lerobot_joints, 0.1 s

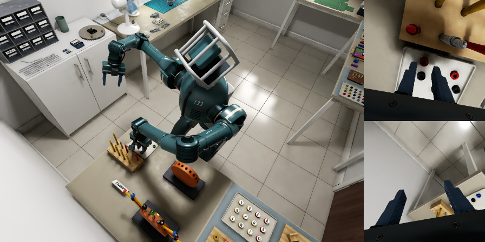R joints 145 84 -113 121 -81 98 -33, 374 -370 239, 34 0 -94, -88 34 -32, 67. L joints 110 5 -115 96 -76 68 -79, 416 -25 46, 8 3 -100, 30 -95 -1, 27. Torso joints 274. Base. Camera 610 473 1036, -40 -42 -81, -78 62 7
{"right_j1.pos": 145.2, "right_j2.pos": 83.7, "right_j3.pos": -113.3, "right_j4.pos": 121.4, "right_j5.pos": -80.8, "right_j6.pos": 98.2, "right_j7.pos": -32.8, "right_grip.pos": 61, "left_j1.pos": 110.1, "left_j2.pos": 5.4, "left_j3.pos": -115.0, "left_j4.pos": 96.2, "left_j5.pos": -75.8, "left_j6.pos": 67.6, "left_j7.pos": -78.6, "left_grip.pos": 24, "t1.pos": 274.3, "forward.pos": 0.0, "left.pos": 0.0, "turn_left.pos": 0.0}

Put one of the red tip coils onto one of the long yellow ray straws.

{"right_j1.pos": 145.2, "right_j2.pos": 83.7, "right_j3.pos": -113.3, "right_j4.pos": 121.4, "right_j5.pos": -80.7, "right_j6.pos": 98.2, "right_j7.pos": -32.7, "right_grip.pos": 61, "left_j1.pos": 108.4, "left_j2.pos": 5.0, "left_j3.pos": -116.3, "left_j4.pos": 95.9, "left_j5.pos": -77.5, "left_j6.pos": 66.1, "left_j7.pos": -78.0, "left_grip.pos": 24, "t1.pos": 274.3, "forward.pos": -0.2, "left.pos": -0.1, "turn_left.pos": 0.0}
